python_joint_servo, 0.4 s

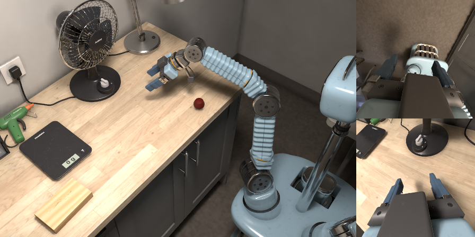R joints 37 -22 -21 69 -6 67 -18, 167 -666 1008, 47 -58 -66, -78 -62 0, 72. L joints -23 12 2 62 -20 114 18, 425 202 932, 0 0 -100, 0 -100 0, 94. Torso joints 235. Camera 899 99 2006, -49 -42 -76, -64 76 -1
right.servo_j([0.653, -0.387, -0.368, 1.203, -0.097, 1.162, -0.312])
right.gripper.move(0.072)
left.servo_j([-0.402, 0.205, 0.032, 1.084, -0.354, 1.982, 0.313])
left.gripper.move(0.094)
torso.move(0.235)

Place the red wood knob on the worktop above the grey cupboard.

right.servo_j([0.737, -0.559, -0.221, 1.274, -0.179, 1.458, -0.273])
left.servo_j([-0.401, 0.205, 0.032, 1.085, -0.353, 1.981, 0.312])
